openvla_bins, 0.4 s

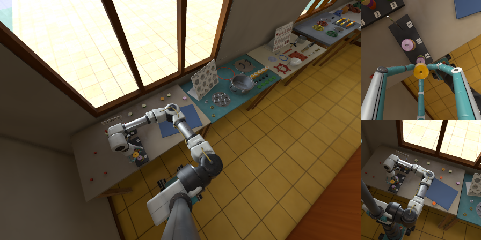R -337 264 906, 0 48 88, 88 42 -23, 38, tips 0 -25 199, 22 13 199, -21 13 199. Base. Camera 1092, 0 -48 -88

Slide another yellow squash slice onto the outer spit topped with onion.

127 132 135 128 128 128 34 128 128 128 128 128 128 128 128 128 128 128 128
